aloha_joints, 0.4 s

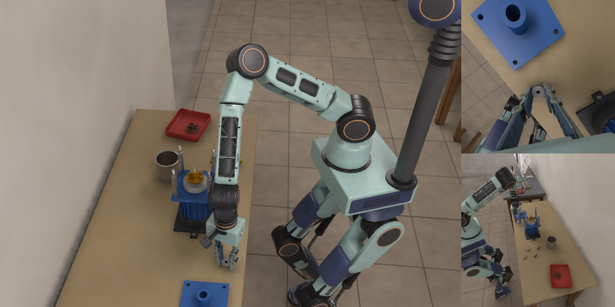R joints 19 56 47 114 -64 43 19, 447 137 26, 0 -1 -100, 77 -64 0, 27. Torso joints 357. Base. Camera 649 969 1212, -19 -72 -66, -97 25 0
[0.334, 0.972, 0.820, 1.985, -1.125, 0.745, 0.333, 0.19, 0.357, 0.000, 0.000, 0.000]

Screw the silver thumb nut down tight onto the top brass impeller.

[0.368, 0.931, 0.872, 1.996, -1.078, 0.783, 0.288, 0.09, 0.357, 0.000, 0.000, 0.000]
